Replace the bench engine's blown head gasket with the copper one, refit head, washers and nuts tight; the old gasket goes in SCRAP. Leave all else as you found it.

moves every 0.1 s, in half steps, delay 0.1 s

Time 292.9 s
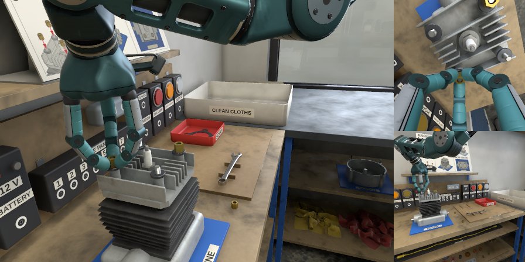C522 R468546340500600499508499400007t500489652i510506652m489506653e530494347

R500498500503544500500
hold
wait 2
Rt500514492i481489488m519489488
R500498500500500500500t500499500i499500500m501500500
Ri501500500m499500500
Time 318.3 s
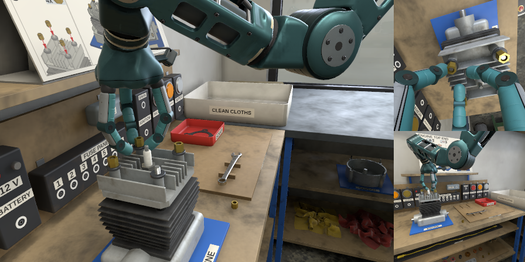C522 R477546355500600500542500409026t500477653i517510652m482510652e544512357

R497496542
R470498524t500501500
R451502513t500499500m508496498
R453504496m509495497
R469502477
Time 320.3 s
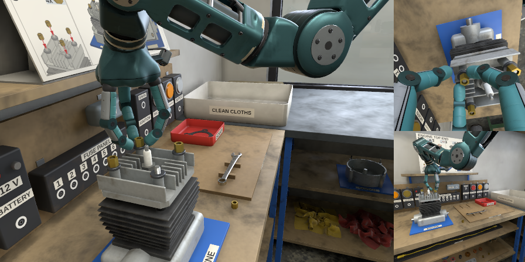C522 R474546357501600500564499423025t500479652i518510652m483510652e544512359

R497500500499414501500
R496502504500414500500
R497502506500420500500
R500500503500450503500
R501498499500482503500
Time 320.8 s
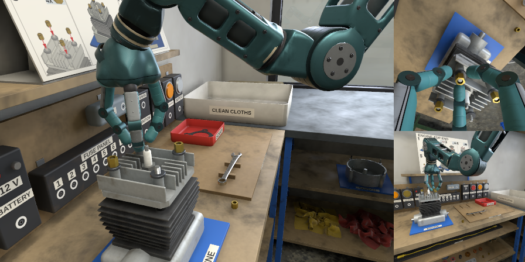C522 R474546357501600500598499480025t500479652i518510652m482510652e549517364

hold
hold
hold
hold
R503500500
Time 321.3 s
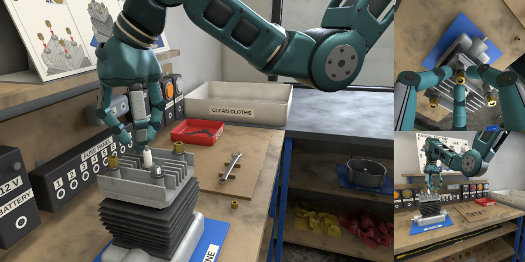C522 R474546357500600500599500484025t500479652i518510652m482510652e549517364

hold
hold
hold
hold
R501500501499534499500t500502500i498499500m502499500
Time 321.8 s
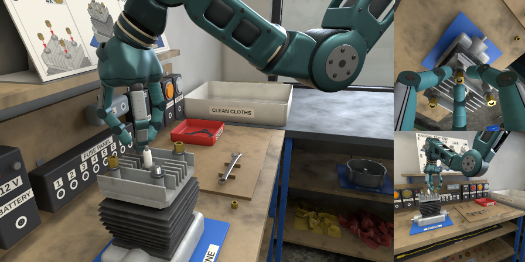C522 R474546356500600500599500483025t500479652i518510652m482510652e550518364

R501500501499562499500t500504500i496498500m504498500
R499498499500546500500t500504500m504497500
R499500499501518501500t500504500i496498500m504497500
Rt500504500i496498500m505497500
Rt500504500i496498500m505497500
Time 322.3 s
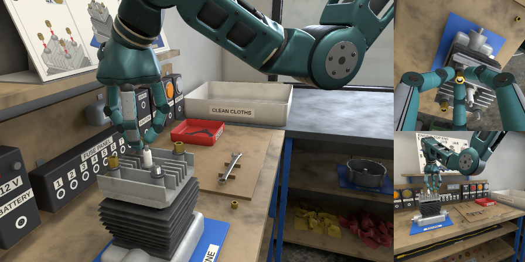C522 R474546356500600500589500454016t500484652i514508652m487508653e548516362

Rt500504500i496498500m505497500
R501498501500504500500t500504500i499500500m500500499
R501500501500528500500t500501500i499499499m503498498
R500502500500554500500t500510494i486492491m516491490
R500500500500566497500t500520488i474485481m529483480
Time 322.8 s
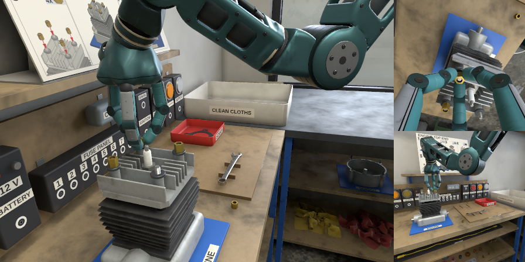C522 R474546357500600500577500437010t500488652i511507652m488507653e547515360

R500498500501566499500t500527482i467481472m536479470
R500498500500566500500t500521487i473485480m529483478
R499498501500568500500t500519488i475486482m527484480
R499498501500568500500t500522486i472484478m530483476
R500498500500564500500t500524484i469482475m533481473
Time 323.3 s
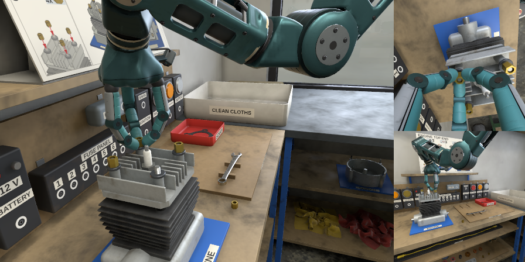C522 R474546356500600500526500403008t500488652i511506652m489506652e539508357

R499498501500540500500t500525483i468482473m534480471
R499498501500516500500
hold
hold
R499498501501500499500t500520488i475486481m527484480
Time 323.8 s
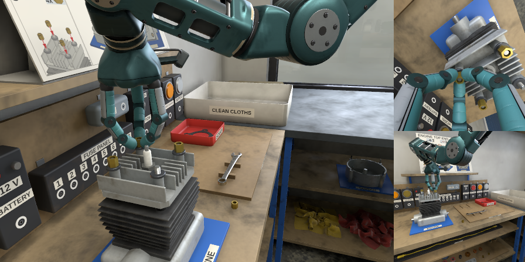C522 R474546356500600499508499400007t500489651i510506652m490506653e537506356

Rt500507497i491495495m510494495
R500498500500500500500t500499500i501500500m499500500
R500498500500494500500t500499500
R500500500500464500500t500498499i501501499m499501499
R500500500500432500500t500498499i501501499m499501499
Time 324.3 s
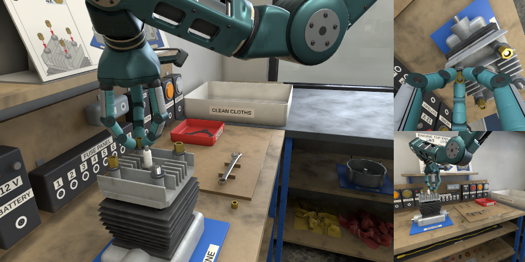C522 R474546357500600500520500402012t500487652i513508652m488507653e538507356

R501500501500416500500t500496499i502501499m497502499
R501500501501414501500t500497500i502501500m497502500
R501500501500412500500
R501500501500412500500t500499501m498501501
R500500503499414501500t500499501i501501501m499501500
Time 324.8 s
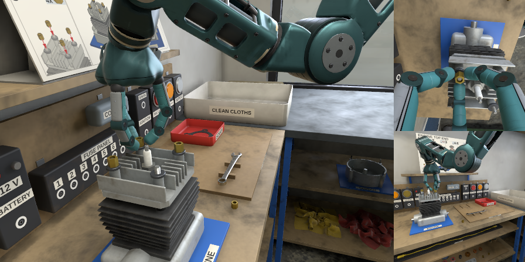C522 R474545357501600500580499440018t500483651i515509652m485509652e547515361

R500500500499420501500t500499501
R500500500499448501500
Rt500499500
R501502501500498500500
hold
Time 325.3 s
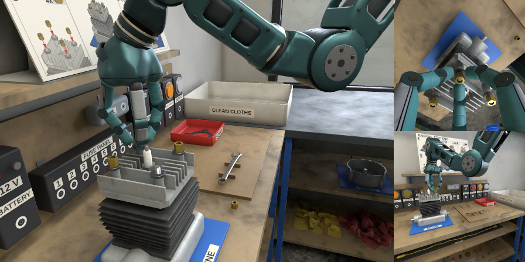C522 R474545357500600500599500484021t500482652i516509653m484509652e549518364

R500500500t500502500i497498500m502499500
R500498500500500500500t500504500i495497500m504498500
R500500500500498500500t500504500
R500500500t500504500i495497500m504498500
Rt500504500i495497500m504498500
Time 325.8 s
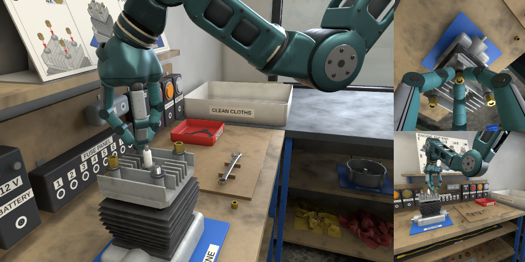C522 R474546357500600500599500485012t500485652i512507653m487508653e550518364

Rt500504501i499500500m500500499
R500500500500504500500t500501500i498499499m501499499
R500502500500528500500t500510494i485491490m515492491
R500502500500550500500t500519487i472484479m527484481
R500500500500560500500t500526482i466480470m534480472
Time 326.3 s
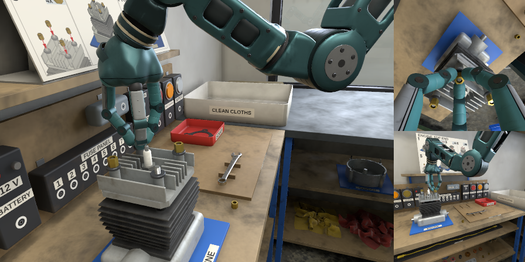C522 R474546357500600500594500466008t500488652i510506653m488507652e549517363

R500498500500562500500
R499498499500564500500i467481471
R497498497500560500500i469482472
R491498494501538501500t500523485i471484475m536479471
hold
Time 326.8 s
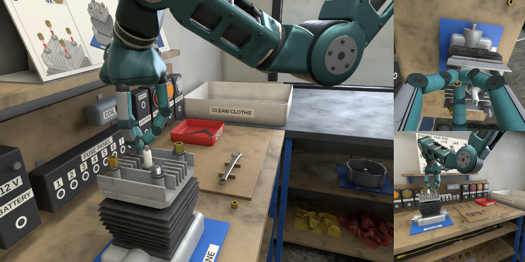C522 R476546357500600500566499425006t500489651i506503651m486508653e545514359

Ri472485476m536479470
hold
Rt500519489i478488483m529483479
Rt500507497i492496495m511494495
Rt500499500i501500500m500500501
R490500496t500499500m499501500
Rt500498499i500500499m499501499
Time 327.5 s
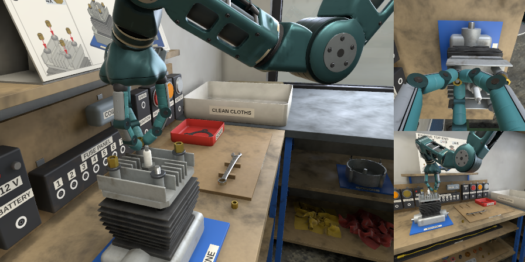C522 R475545357500600500565500424011t500488651i510506653m485509654e545513359

R496500496500498500500t500498499i499500498m498501499
R497498497t500494500i503502498m496503499
R499488499t500493501i507504499m497502500
R500476500i508504499
R513468510t500497501i506503501
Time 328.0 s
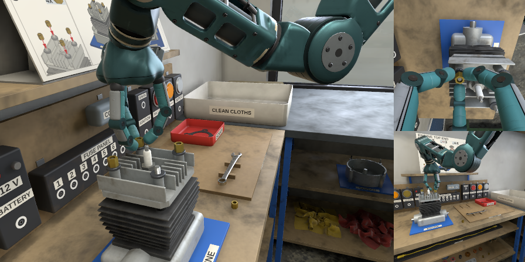C522 R474544357500600500565500424022t500481651i515509651m481511653e544513359

R530468521500498500500i502501501m501500500
R560480539499494499500
R584494555499492499500
R596514559500492500500
R596530553501490499500
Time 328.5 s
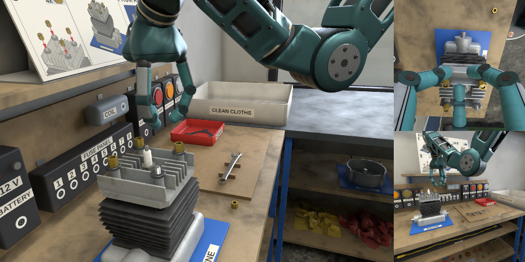C522 R491540367499600500569500428025t500479652i518511652m482510653e556521365

R592546546501490499500
R585558539501490499500
R574574531500492497500
R562588522500492497500
R544600515500490500500
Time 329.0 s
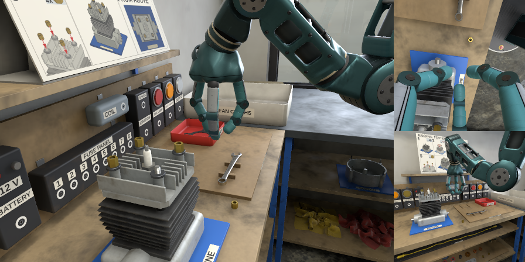C522 R513557377500600500575500434025t500479652i518510652m482510653e583531371

R528606511500490500500
R517610506500492500500
R507608501501492501500
R503588500501494501500
R503564500499494501500
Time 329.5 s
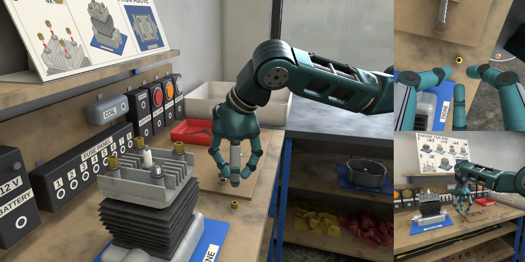C522 R517585378501600500580500440025t500479652i518510652m482510653e597532373

R501534501
hold
hold
hold
R499500499
hold
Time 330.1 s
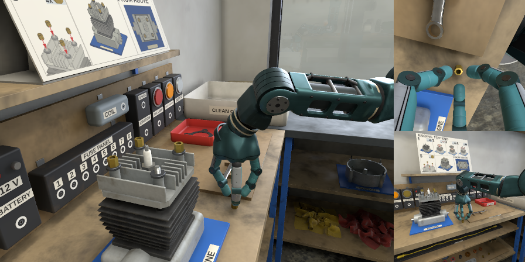C522 R518589378500600499581500441025t500479652i518510652m482510653e598532373

R499506501
R499518501500498500500
R499524501
R499524501
R500518500
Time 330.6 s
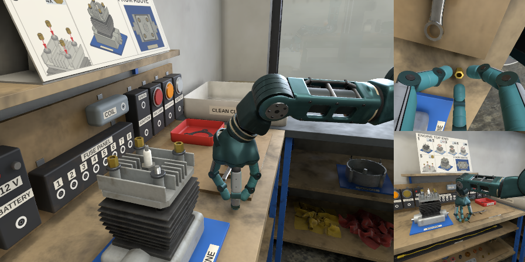C522 R517594379500600499582499442025t500479652i518510652m482510653e597532373

hold
hold
hold
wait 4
Rt500504500i496498500m505497499
hold
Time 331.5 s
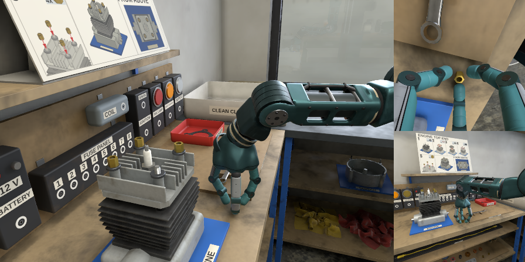C522 R517595378500600499582500442022t500481652i517510652m484509652e597532373

Rt500504500i496498500m505497500
Rt500504500i496498500m504498500
Rt500504500i496498500m504498500
Rt500504500i496498500m504497500
Rt500504500i496497500m504498500
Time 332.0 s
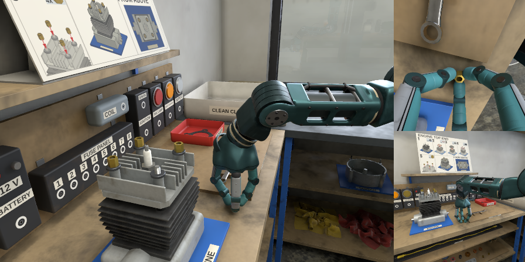C522 R517594378500600499582500442011t500486653i512507653m489506653e597532373

Rt500502499i497498498m503498498
R499500499t500505497i493496495m507496495
Rt500508495i489494493m511494493
hold
hold
hold
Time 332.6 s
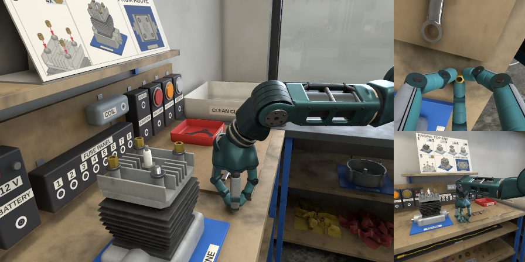C522 R517594378500600499582500442009t500487652i511507652m490506652e597532373

hold
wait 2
R500494500
R501484501
R500464500500498500500
R499440499501492501500
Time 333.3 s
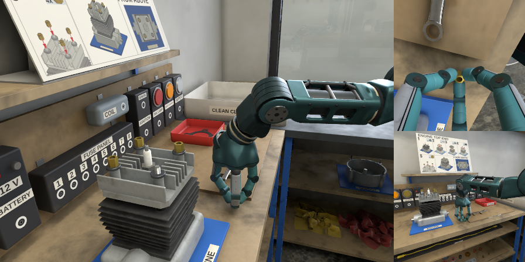C522 R517590378500600499582500443009t500487652i511506652m490506652e597532373

R499418499500486500500
R497402497501480499500
R493394496501476499500
R489392492499474499500
R482396484499474499500
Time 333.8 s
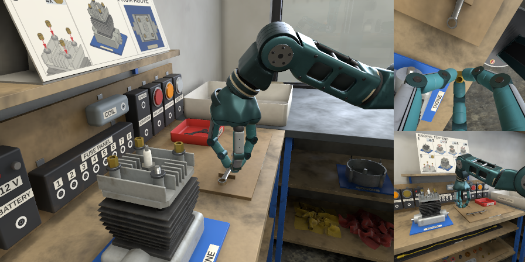C522 R516564377499600500591500459009t500487652i511506652m490506652e593532373

R469402475500474500500
R457410461501474499500
R448420448500474497500
R442436437499474499500
R439454428499474499500
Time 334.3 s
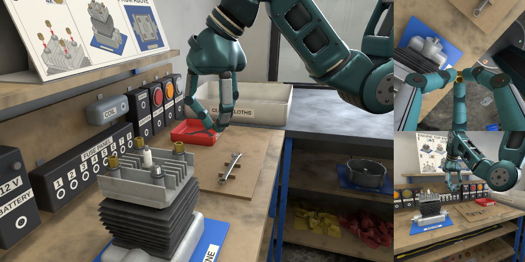C522 R504542366500600500598500482009t500487652i511506652m490506652e570528369

R439470420500476500500
R442486411500476500500
R447496405499476501500
R453500405499476501500
R462506417499478501500
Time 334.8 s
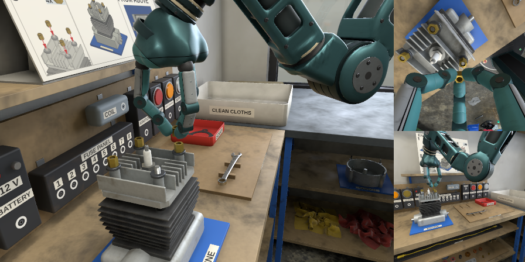C522 R488538342501600501600499506009t500487652i511506652m490506652e555520359

R474516441499482501500
R487518468499490501500
R497510489499496501500
hold
hold
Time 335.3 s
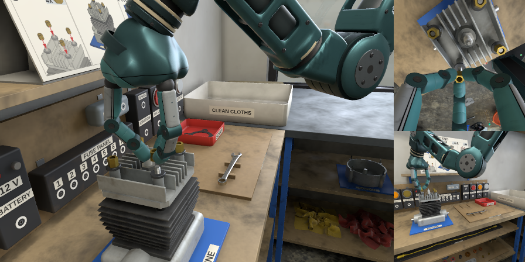C522 R485540333500600501599500515009t500487652i511506652m490506652e553519356

hold
R500508500
R500512497
R501514499
R500512500
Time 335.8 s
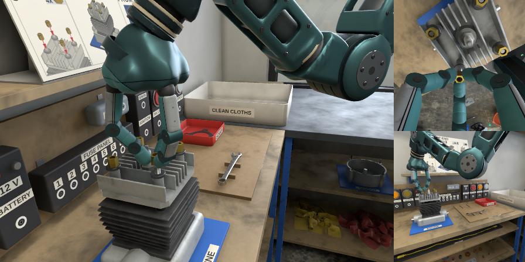C522 R485542333500600501599500515009t500487652i511506652m490506652e554519356

R500512500
R500510500500504500500
R500506500500530500500
R499504499500558500500
R499504499500570500500
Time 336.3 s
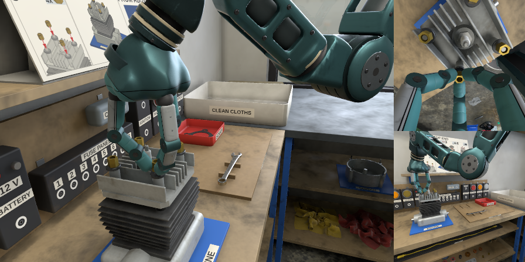C522 R485544333500600500600500493008t500487651i511506652m490506652e555519354

R499502499500572500500
R499502499500574500500
R499502499501568499500
R499502499501544499500
hold
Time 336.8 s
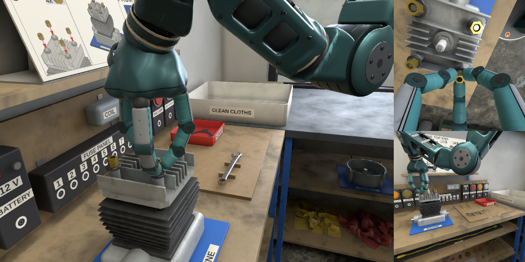C522 R485544333500600500579500438008t500487651i511507652m490506652e551515349

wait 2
Rt500503498i495497497m505497497
R500502500500498500500t500501500i499500500m501500500
Rt500499500i501500500m499500500
Rt500498500i501501500m498501500
Rt500498500i502501500m498501500
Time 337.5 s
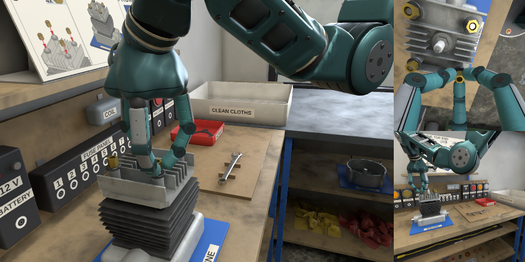C522 R485544333500600500579500438011t500486652i513507652m489506652e551515349

Rt500497500i502501500m497501500
Rt500495500i505503500m494503500
R500500500500494500500i504502500
R499498501500468500500
R500496503499440501500t500499501
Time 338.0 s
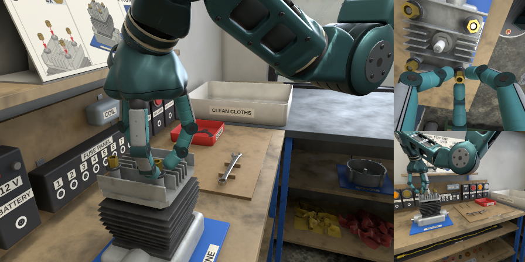C522 R485545333500600500581500442022t500480652i517510652m484509652e552516350

R501498504499428501500t500499501
R503498506500430500500
R511500517500456500500
R517500528
R494500523
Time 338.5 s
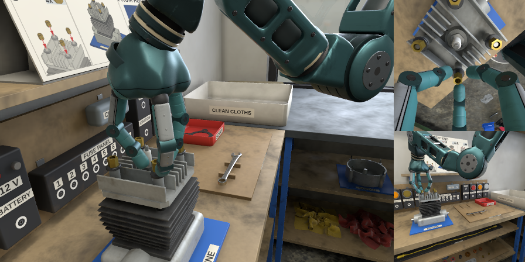C522 R486544336500600500600500490024t500479653i518510652m483510652e557520356

R469500509500500500500
R462500487
R465500470
R483502460m508496498
R508502460
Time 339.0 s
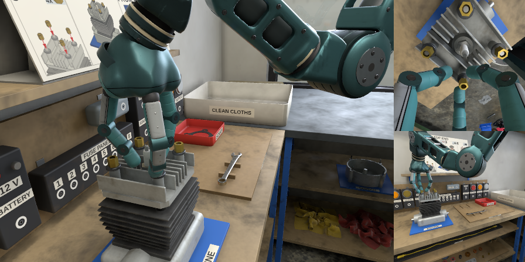C522 R480544333500600500600500491026t500479653i518510652m481511653e552517353

R532500473m501500500
R549500484
R548498503i494496498
R533498524
R507502538i499499500
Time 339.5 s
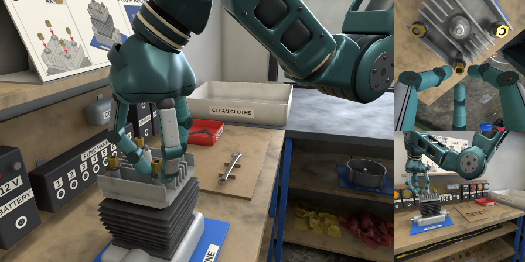C522 R489544330499600500600501491026t500477653i518510652m483510652e558521354

R487506550t500505498
R473504544t500507497
R463498520t500505498
R463496489t500501500
R463498463t500499501
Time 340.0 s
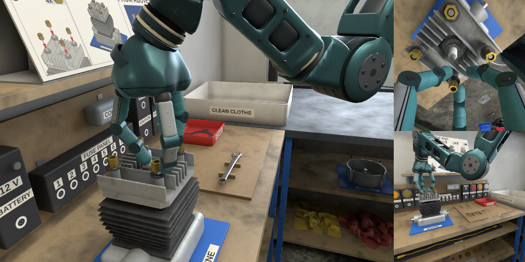C522 R484544338501600500600499491029t500480652i518510652m475514655e553519356

R477502455m509495497
R503504460
R531500477m501499500
R552500487
R554500500
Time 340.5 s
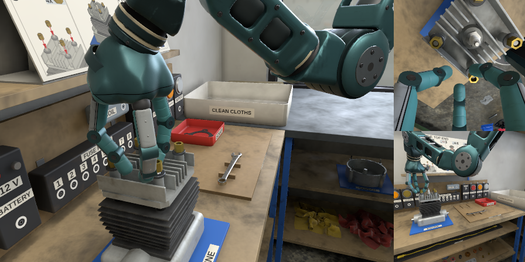C522 R483545331500600500600500491028t500479653i522513654m483510652e555519353

R534498520
R506502537
R487506550t500506498
R473504544t500508497
R465498518
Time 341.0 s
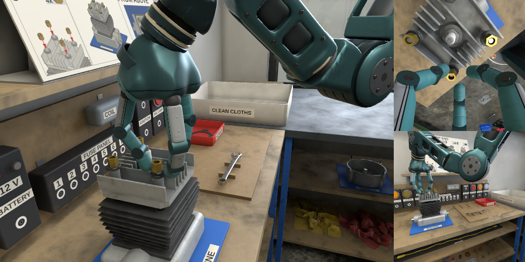C522 R486545337500600500600500491025t500479653i518510653m482511653e556521357

R465496487t500501500
R463498463t500499501m506497498
R477502455m509495497
R503504460t500499500m505497498
R531500477m501500500
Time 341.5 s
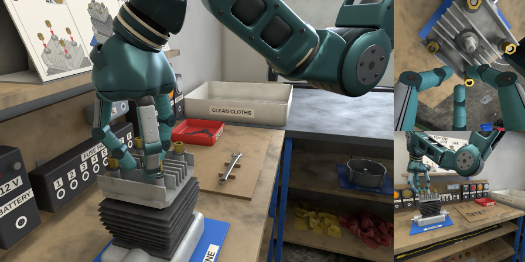C522 R480545331500600501600500491026t500480653i520511653m482510653e552517353

R552500487
R554500500i494497498
R534500520
R506502537i499499500
R486506551t500506498
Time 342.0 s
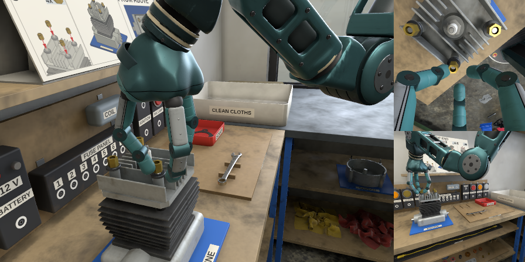C522 R489544331499600500600501491028t500474654i518510652m483510653e558521355

R473504547t500507498i501500500
R465498521t500505499
R465496487t500501500
R463498463t500499500m507496497
R477502455m509495496
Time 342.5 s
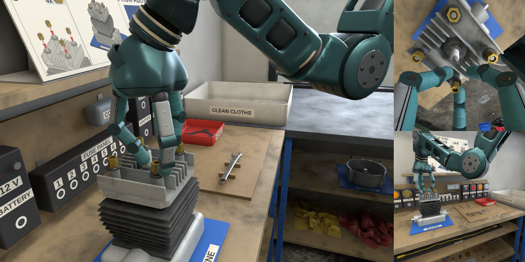C522 R483544336500600500600500491029t500481652i518510652m476514655e552518355

R504504459
R532500476m501500500
R552500487i496498499
R552500501i493496498
R533498521
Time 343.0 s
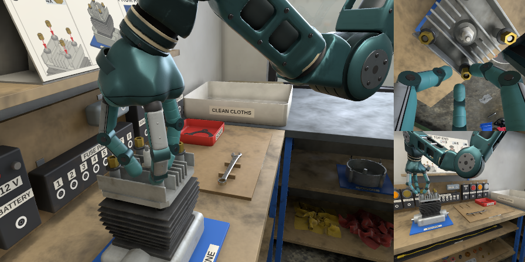C522 R488545330499600500600501491026t500479652i519511653m482510652e557520353

R506502537i499499500
R486506551
R473504544t500508498
R465496521
R465496487t500501500
